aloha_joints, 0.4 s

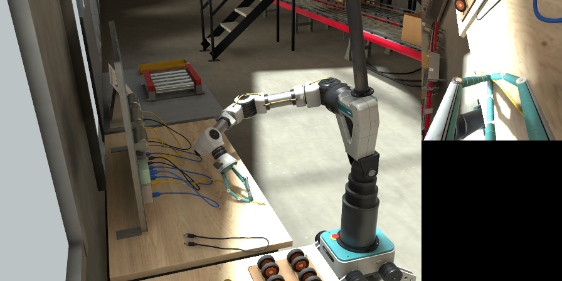R joints 91 25 -92 71 -48 70 -83, 573 122 10, -34 66 -67, 31 -60 -74, 1, tips 0 -8 200, 7 -1 200, -6 -1 200. Torso joints 211. Base. Camera 1006 1560 986, -18 -88 -43, -97 23 -7
[1.590, 0.436, -1.614, 1.242, -0.841, 1.216, -1.457, 0.01, 0.000, -0.008, 0.200, 0.007, -0.001, 0.200, -0.006, -0.001, 0.200, 0.211, 0.000, 0.000, 0.000]

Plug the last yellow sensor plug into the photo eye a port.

[1.594, 0.426, -1.611, 1.218, -0.836, 1.224, -1.458, 0.00, 0.000, 0.000, 0.198, -0.003, -0.002, 0.197, 0.004, -0.002, 0.197, 0.211, 0.000, 0.000, 0.000]
